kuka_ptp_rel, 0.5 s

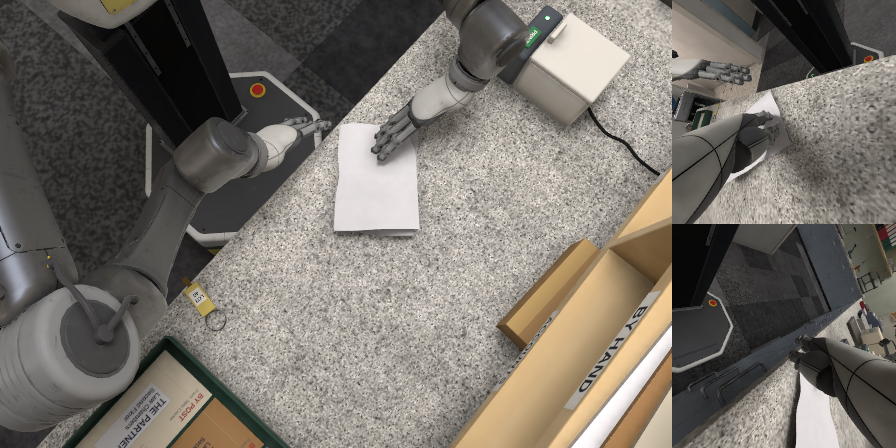R joints 82 43 -135 134 -8 -38 45, 365 -69 51, 39 -8 -92, -29 93 -20, 38, tips 30 105 101, 29 155 104, 5 163 114, -19 157 105. L joints 88 51 -137 115 47 -2 -30, 508 174 18, 41 -3 -91, 61 75 25, 39, tips 30 -105 101, 29 -155 105, 5 -166 110, -19 -156 105. Torso joints 851. Camera 623 -233 953, -15 17 -97, 75 66 -1

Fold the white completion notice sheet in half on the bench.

R: GRIP(38.2)
L: PTP_REL {A1 3.15, A2 -3.53, A3 -3.96, A4 -3.70, A5 2.49, A6 5.19, A7 0.66}
